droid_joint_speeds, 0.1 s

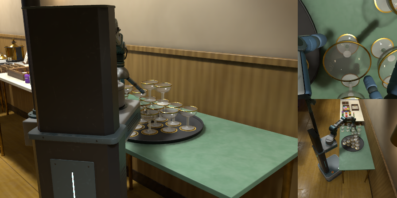R joints -30 24 66 54 0 60 2, 721 142 801, 0 0 -100, 100 7 0, 106, tips 0 -62 157, 126 0 136, 0 62 157, -126 0 136. Torso joints 585. Base. Camera -918 -350 1227, 95 19 -26, 19 -98 -2

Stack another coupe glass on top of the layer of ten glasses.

[0.00, 0.00, 0.00, 0.00, 0.00, 0.00, 0.00, 0.37, 0.000, 0.054, 0.000, 0.000, 0.000, 0.000, 0.000, -0.048, -0.005, 0.000, 0.000, 0.000, 0.000, 0.000, 0.000, 0.00]
